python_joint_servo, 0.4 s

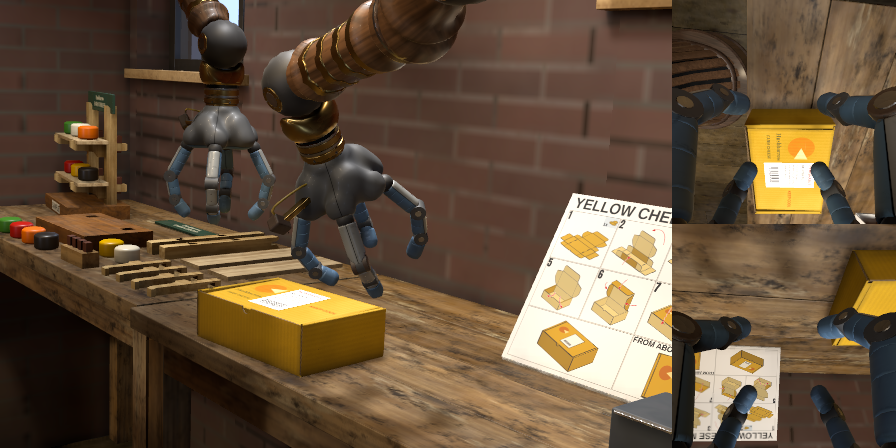R joints 62 76 -133 139 14 -69 39, 500 -174 195, 51 14 -85, 41 83 38, 99, tips 0 -59 179, 60 0 179, 0 59 179, -59 0 179. L joints 52 100 -131 133 66 -54 -35, 446 254 206, 0 0 -100, 51 86 0, 99, tips 0 60 179, 60 0 179, 0 -60 178, -60 0 178. Torso joints 542. Base. Camera -165 -1270 452, 48 86 -16, 88 -48 4
right.servo_j([1.081, 1.332, -2.314, 2.429, 0.252, -1.203, 0.688])
right.gripper.move(0.099)
right.move_thumb(0.000, -0.059, 0.179)
right.move_index(0.060, 0.000, 0.179)
right.move_middle(0.000, 0.059, 0.179)
right.move_ring(-0.059, 0.000, 0.179)
left.servo_j([0.907, 1.738, -2.294, 2.328, 1.148, -0.947, -0.605])
left.gripper.move(0.099)
left.move_thumb(0.000, 0.060, 0.179)
left.move_index(0.060, 0.000, 0.179)
left.move_middle(0.000, -0.060, 0.178)
left.move_ring(-0.060, 0.000, 0.178)
torso.move(0.542)
base.move(0.000, 0.000, 0.000)

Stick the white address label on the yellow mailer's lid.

finish()
